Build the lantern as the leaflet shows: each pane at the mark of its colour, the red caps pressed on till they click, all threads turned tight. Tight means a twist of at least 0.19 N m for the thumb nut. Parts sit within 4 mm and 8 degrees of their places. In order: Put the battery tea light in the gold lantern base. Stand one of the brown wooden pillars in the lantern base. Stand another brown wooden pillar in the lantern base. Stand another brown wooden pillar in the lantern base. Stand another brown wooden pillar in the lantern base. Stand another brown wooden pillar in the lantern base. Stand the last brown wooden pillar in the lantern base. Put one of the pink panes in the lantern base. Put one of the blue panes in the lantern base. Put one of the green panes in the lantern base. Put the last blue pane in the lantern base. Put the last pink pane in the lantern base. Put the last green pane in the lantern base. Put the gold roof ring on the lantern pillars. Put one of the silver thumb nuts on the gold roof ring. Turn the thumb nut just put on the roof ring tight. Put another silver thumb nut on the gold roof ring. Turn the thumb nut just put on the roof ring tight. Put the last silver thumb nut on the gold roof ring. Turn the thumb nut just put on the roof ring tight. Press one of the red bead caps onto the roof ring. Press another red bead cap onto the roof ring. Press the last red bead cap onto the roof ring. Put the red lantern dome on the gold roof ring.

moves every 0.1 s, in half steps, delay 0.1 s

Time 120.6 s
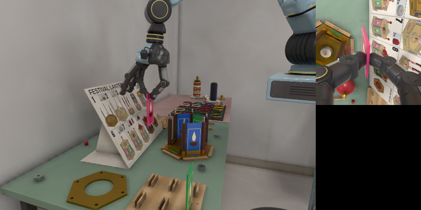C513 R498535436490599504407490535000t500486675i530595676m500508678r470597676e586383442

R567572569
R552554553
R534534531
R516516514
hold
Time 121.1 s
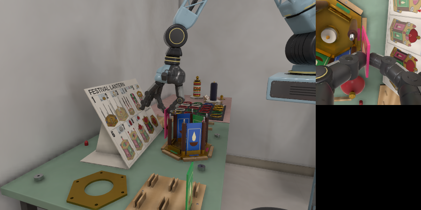C513 R512550450490599504407490535000t500486675i530595676m500508678r470597676e583385448

hold
hold
hold
R504502500
R507506499
R510506498
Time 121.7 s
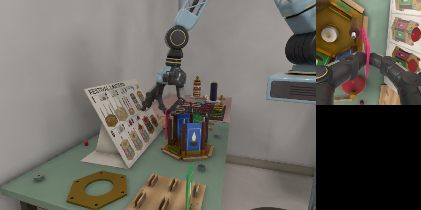C513 R512550450491599504407490535000t500486675i530595676m500508678r470597676e583385447

R510506498
R511504496
R511504496
R511502496
R512502497
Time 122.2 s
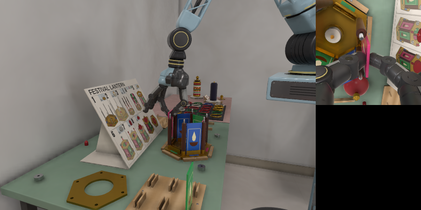C513 R515552449491599504407490535000t500486675i530595676m500508678r470597676e583385446

R512502497
R508506497
R503510499
R500512500
R499512502
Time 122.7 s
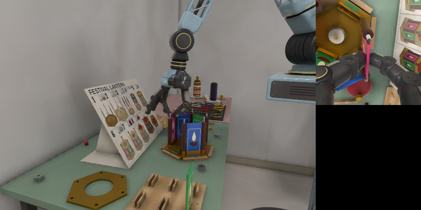C513 R517554448491599504407490535000t500486675i530595676m500508678r470597676e583385446

R500512500
R500512500
R500512500
R500510500
R500508500
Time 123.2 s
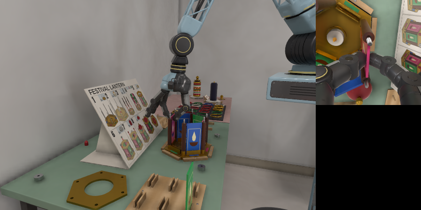C513 R517557448491599504407490535000t500486675i530595676m500508678r470597676e580387446

hold
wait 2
Rt500508497m500488495
R499500502t500502499m500497499
Rt500499500m500501500
hold
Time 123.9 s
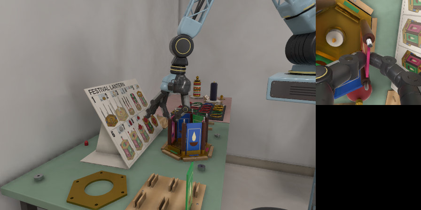C513 R516557448491599504407490535001t500485675i530595676m500509678r470597676e580387446

R500498500t500499500
R500490500t500499500m500500499
R498460495t500496500i500502499m500504500r500502499
R497432483t500491500i500513494m500511500r500512493
R491424445t500488500i500517491m500513500r500517490
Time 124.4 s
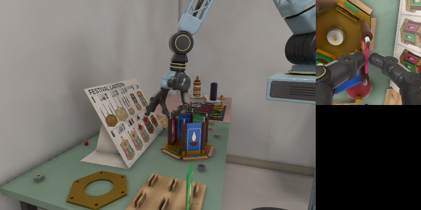C513 R516550447490599504407490535009t500481676i530598674m500514678r470600674e585383446

R483440404t500491500i500520488r500516490
R477464374t500496500i500516489r500515489
R477484365t500500501i500513491r500511491
R482496365t500501500i500508494r500508493
R485502363r500505496
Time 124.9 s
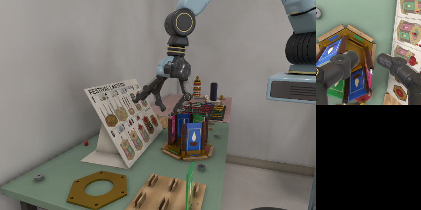C513 R511541418491599504407490535026t500474676i530623659m500523678r470622659e590383431

R492504362
R500506363i500501499
R508508365
R516510364
R522512364
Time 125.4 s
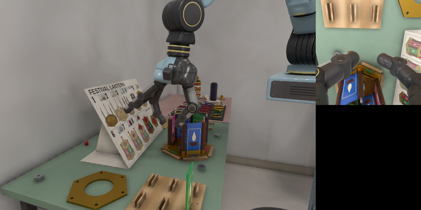C513 R512543383491599505407490535026t500474676i530624657m500523678r470625657e590389413

R527514367
R530518370
R528520380
R521528413
R514530447
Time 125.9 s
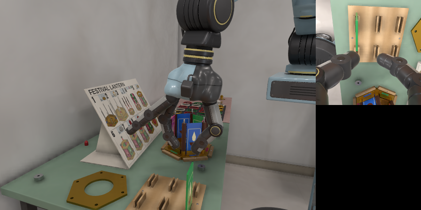C513 R519548352491599505407490535026t500474676i530624657m500523678r470625657e592397397

R506522478
hold
hold
hold
hold
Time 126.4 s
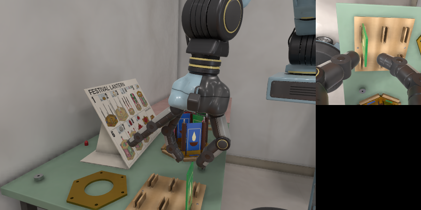C513 R520551350491599504407490535026t500474676i530624657m500523678r470625657e591399394

R502518501t500501500m500499500
R503534504t500505500m500496500
R503542504
R499532502t500505500m500496500
R502518501t500505500m500496500
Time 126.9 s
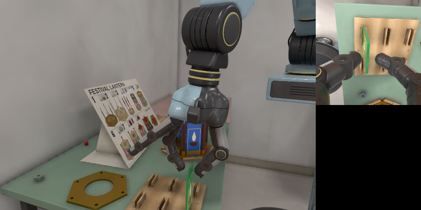C513 R520558350491600504407490535018t500479676i530624657m500520678r470625657e588402392

Rt500505500m500496500
Rt500505500m500496500
Rt500505500m500496500
Rt500505500m500496500
Rt500505500m500495500
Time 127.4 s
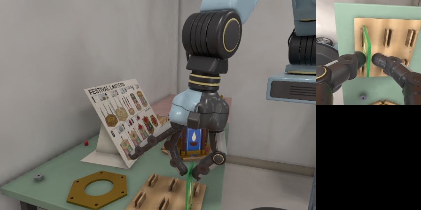C513 R520559350491599504407490535006t500485676i530624657m500514678r470625657e588402392

Rt500505500m500495500
Rt500505500m500495500
Rt500504498i500499501m500494497r500499501
R500484509500496500500t500508496i500495505m500486493r500495504
R498454523500492500500t500512493i500493506m500480489r500491507
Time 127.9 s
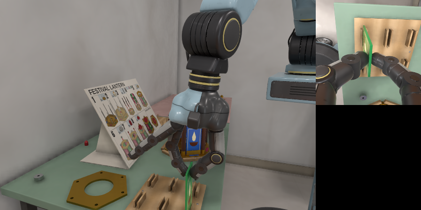C513 R520558350491599504407490534000t500489676i530623658m500511678r470623659e589402392

R496434556498480499500i500491507r500492507
R497438596498464499500t500512495i500491507m500480491r500492506
R495456624500454500500t500512495i500494504r500492506
R495468628501454498500i500497502r500492505
R496478622501456498500r500492505
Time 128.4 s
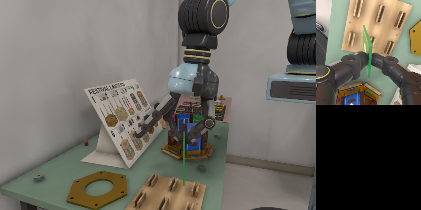C513 R519545373490599500401490505000t500489675i530607671m500510677r470610668e590389414

R495488615501458498500r500492505
R496498613501458498500i500502498r500492504e494480574
R495504608501460498500e491486566
R497510605501462498500r500496502e490490559
R495512604500462500500r500495502e491494551
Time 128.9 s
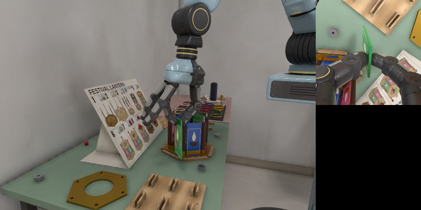C513 R517544401491600497405490469000t500489675i530602674m500510677r470600674e588384433

R497516605501462498500e492498540
R495518604503462499500e489502537
R495520595503464499500e485504537
R496518580500470500500e485504542
R498512556500478500500e487504536
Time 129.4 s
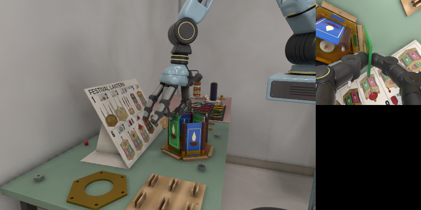C513 R516549425492600494420491441000t500489675i530602674m500510677r470595676e584384444

R500506529e493502519
Re498500504
hold
hold
hold
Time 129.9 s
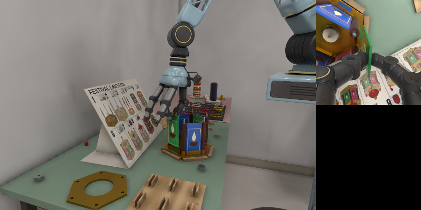C513 R516550429493600494423491437000t500489675i530602674m500510677r470595676e584384447

R503502504499500502500
R506504507
R509506509497498501500
R507506508496498503500
R507506508
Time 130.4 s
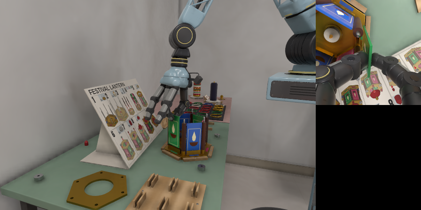C513 R517551430491599493424489437000t500489675i530602674m500510677r470595676e583384449

R509504509
R510502507
R510502507
R510502507
R508504506
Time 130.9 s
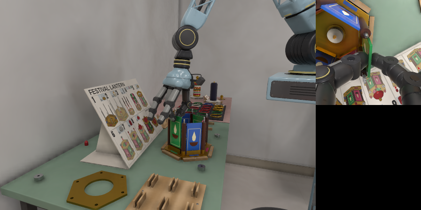C513 R519552432491599492424488437000t500489675i530602674m500510677r470595676e584384451

R505508504
R501510503
R500512500
R500512500
R502512501
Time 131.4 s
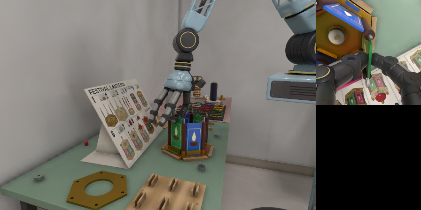C513 R520554432491599492424488437000t500489675i530602674m500510677r470595676e582385451

R502512501
R502512501
R500510500
hold
hold
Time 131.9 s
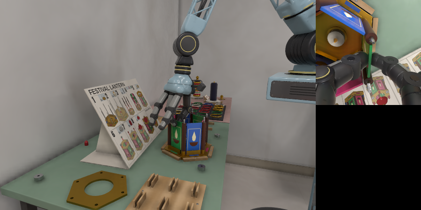C513 R520557432491599492424488437000t500489675i530602674m500510677r470595676e580386451

R500500500i500506497m500482492r500499500
Rt500506498i500503498m500491497
R500502500t500499500i500499500m500499500r500501500
R500500500i500496503m500501500r500501500
Rt500499500i500499501
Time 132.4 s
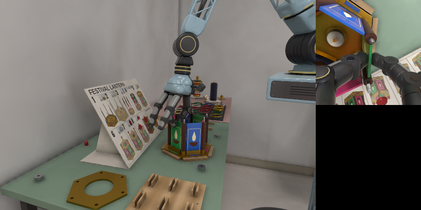C513 R520557432491599492424488437001t500488676i530603673m500512678r470596676e580386451

R498498499m500501499
R498492499t500498500i500503498r500503498
R500472500t500493500i500505497m500505500r500508496
R503448504503500499500t500488500i500508495m500509500r500516491
R511432510506500492500t500489500i500515489m500510500r500516490
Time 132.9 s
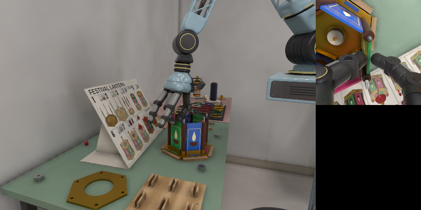C513 R520552432491599493423489437012t500482676i530606672m500517678r470603672e584384451

R518430513510500487500i500511492m500507500r500516490
R518444513511500485500r500512492
R515462511510500489500i500513489r500510492
R506482505i500511491
R504494502502500496500r500504497
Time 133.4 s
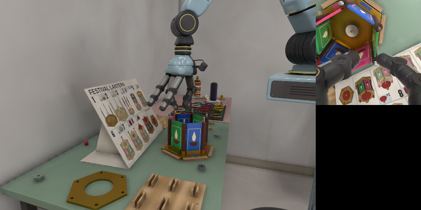C513 R523540435499600500423499436026t500475676i530619662m500524678r470620661e593378448

hold
hold
Ri500501499
Rt500496502m500503502
Rt500481506m500519505
Rt500456506i500502498m500538505
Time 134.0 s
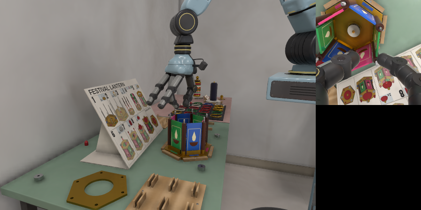C513 R524540435500600500423500436029t500473677i530623658m500525679r470625657e593378448

Rt500443500i500502498m500555500
Rt500450495m500549495
hold
Ri500503497
Rt500493497
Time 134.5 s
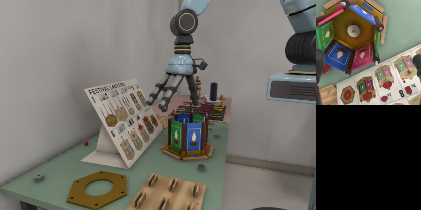C513 R524540435500600500423500436152t500412678i530622659m500588679r470625657e593378448

hold
R490482493t500501499i500502498m500497500
R470452479500502500500t500505499m500493500e518492486
R451420464t500509500m500490500
R441400452500504500500t500510500m500490500
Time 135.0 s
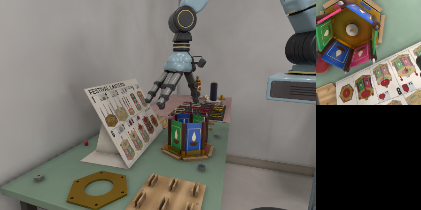C513 R520534433500600500423500437148t500413676i530622660m500584678r470625657e596377446

R433392449t500510500m500490500
R430386447500504500500t500508500m500490500
R431386445500504500500t500507500m500489500
R431388445500506500500t500506500m500489500
R427392444500506500500t500507500m500489500
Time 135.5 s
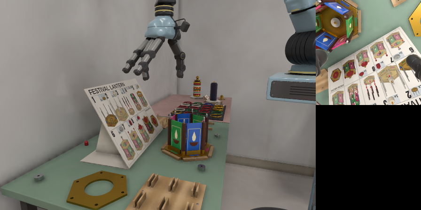C513 R503506419500600500421500439119t500425677i530621660m500568678r470625657e599376443

R422396441500508500500t500507499m500489499
R416406434500510500500t500508499m500489500
R409416431500514500500t500508499m500489500
R403432425500518500500t500509499m500489497
R399450424500524500500t500509500m500488492
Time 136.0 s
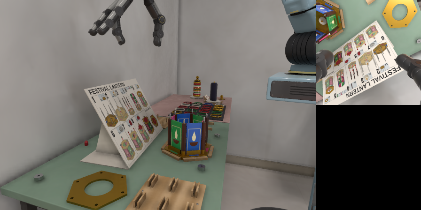C513 R483481403500600500415500447092t500436676i530621660m500551678r470625657e587383436

R403470424500526500500t500510500m500488487e416572443
R408490428499526502500t500510500m500489485
R413504432499526502500t500509500m500496493
R418526439499524502500t500510495m500498495
R424548445499522502500t500511490
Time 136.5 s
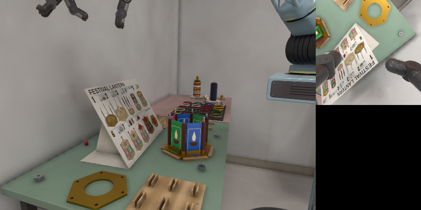C513 R460476384501600500406501467063t500449676i530621660m500535662r470625657e566404423

R433570449499522502500t500511486m500499498
R448598460499516502500t500509489m500499499
R464626474499510502500t500505499i500502498m500495498r500498502
R482642487499506502500t500496503i500503497m500500499r500500501
R495646496t500499498m500501500
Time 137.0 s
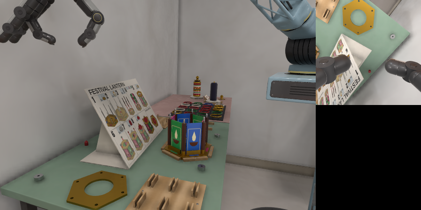C513 R446498374501600501402501481046t500463663i530621660m500532659r470624657e553424415

R500646500t500501496m500500501
R501646503t500504499i500501499m500494499r500497502
R501646503t500501497i500504496m500501500r500501499
R502646501r500503497
R502646501m500504501r500505496
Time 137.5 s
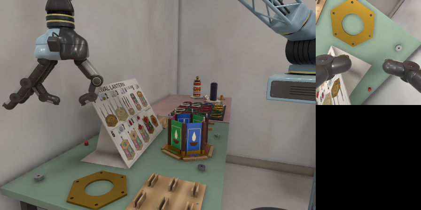C513 R446535374501600500402501482044t500464660i530620661m500531659r470621661e548433413

R501646503r500504496e477562483
R501642503r500502498
R502632501
R500608500
R499578502
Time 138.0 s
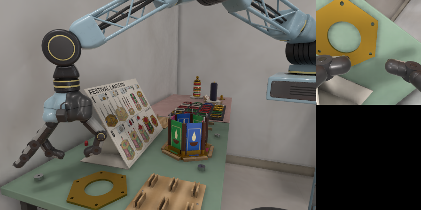C513 R446570374501600500402501482047t500463658i530620661m500534660r470625657e542450410

R500540500
hold
hold
hold
hold
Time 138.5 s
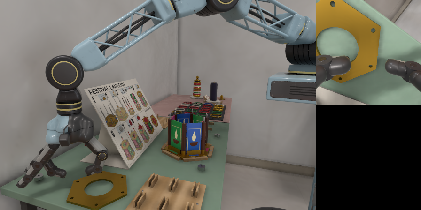C513 R446578374500600500402500482047t500463658i530620661m500534660r470625657e542453410

R499524502
R499546502
R501558503
R500544500
R502524501
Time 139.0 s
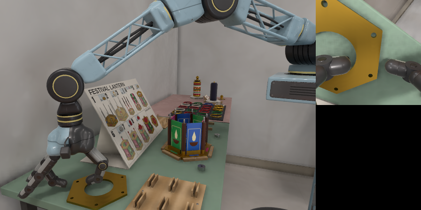C513 R446587374501600500402501482047t500463658i530620661m500534660r470625657e540460410

hold
hold
hold
hold
R500500500
R500504500
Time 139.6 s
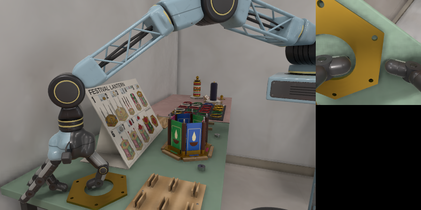C513 R446588374500600500402500482047t500463658i530620661m500534660r470625657e540460409

R500508500
R502512501
hold
R500498500
R500498500
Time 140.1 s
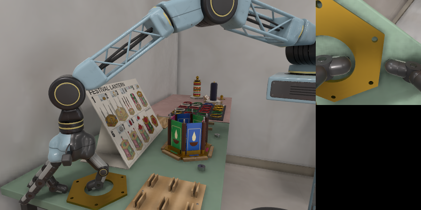C513 R446590374500600500402500482047t500463658i530620661m500534660r470625657e539461409

hold
R502500501
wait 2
Rm500499500
Rt500504500m500496500
Rm500495500
Rm500495500
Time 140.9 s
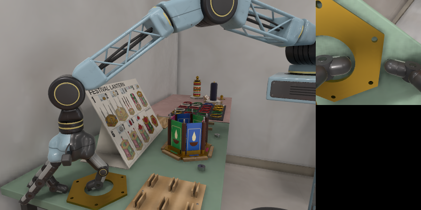C513 R446590374500600500402500482042t500466658i530620661m500531660r470625657e539461409

Rt500504500m500495500
Rt500506500m500495500
Rm500495500
Rt500504500m500495500
R502500501t500503500m500501500
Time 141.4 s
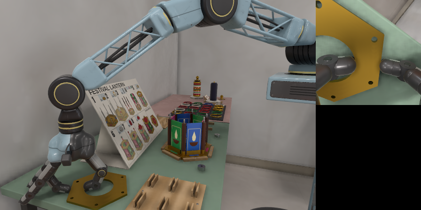C513 R446590374500600500402500482031t500472658i530620661m500526660r470625657e539461409

Rt500501499i500504496m500495498r500499501
R502502501t500506496i500501499m500488494r500493505
Rt500507496i500497502m500484493r500493506
R502502501i500495504r500492506
Rt500509496i500496503m500484494r500492506
R502504501t500510495i500498501m500483493r500492506
Rt500511495i500499501r500492506
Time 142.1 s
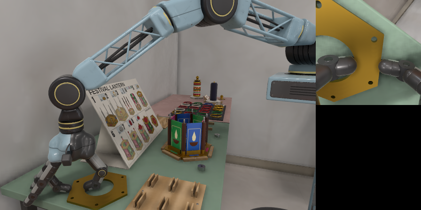C513 R446590374500600500402500482030t500471658i530611668m500524659r470617663e540461409

R502504501m500482492r500492505
Rt500512494i500501499r500492505
hold
R502504501m500481491r500492505
Ri500502499
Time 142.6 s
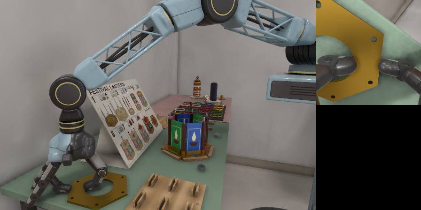C513 R446590374499600500402499482029t500471658i530605672m500524660r470615665e540461409

hold
R500486500
R502450501
R502410501r500492505
R501372503m500483492r500492505
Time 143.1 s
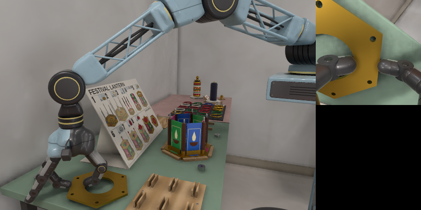C513 R446581374500600500402500482029t500470660i530607671m500522659r470607669e541455410

R506358505t500514492r500492504
R521356517501498498500r500492504
R540370532502492496500r500493504
R563398550502488496500
R578430563501486494500
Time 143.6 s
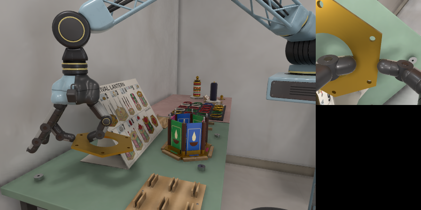C513 R453549380499600500403499477029t500470660i530607671m500523659r470597675e551428416

R597460576501482494500
R608478586501480494500
R615490589503478495500
R615494589503478495500
R615498589503478493500e555432543
